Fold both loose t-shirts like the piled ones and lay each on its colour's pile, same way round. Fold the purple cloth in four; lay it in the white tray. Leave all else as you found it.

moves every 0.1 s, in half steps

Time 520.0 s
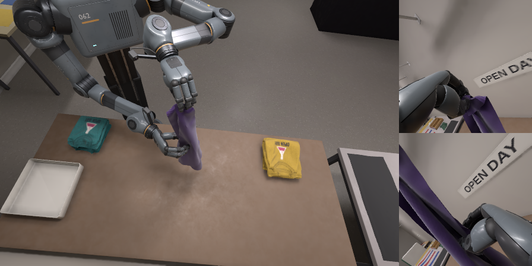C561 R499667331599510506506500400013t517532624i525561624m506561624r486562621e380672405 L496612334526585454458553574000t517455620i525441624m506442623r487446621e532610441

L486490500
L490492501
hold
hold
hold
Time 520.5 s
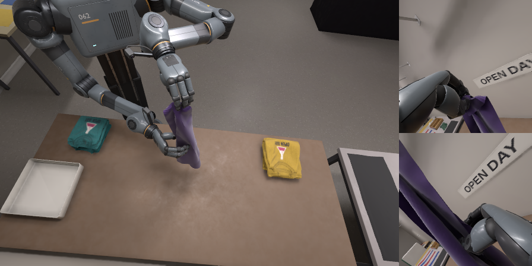C561 R499667331599510506506500400013t517532624i525561624m506561624r486562621e380672405 L494610334526585454458553574000t517455620i525441624m506442623r487446621e531610439

hold
hold
hold
hold
hold
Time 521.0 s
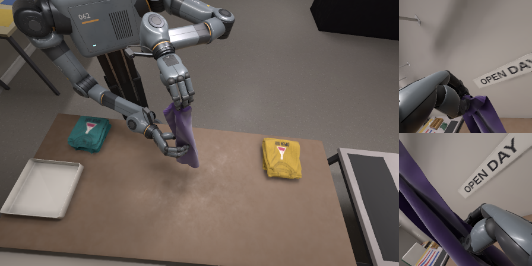C561 R499667331599510506506500400013t517532624i525561624m506561624r486562621e380672405 L494610334526585454458553574000t517455620i525441624m506442623r487446621e531610439

hold
hold
hold
hold
hold
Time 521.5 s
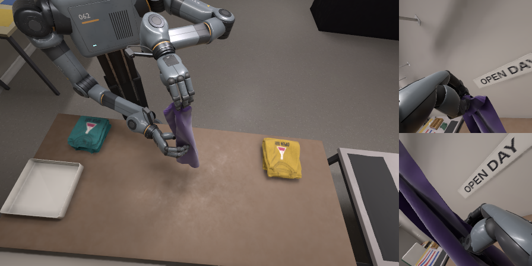C561 R499667331599510506506500400013t517532624i525561624m506561624r486562621e380672405 L494610334526585454458553574000t517455620i525441624m506442623r487446621e531610439

hold
hold
hold
hold
hold
R498500500500498500500 L502502498
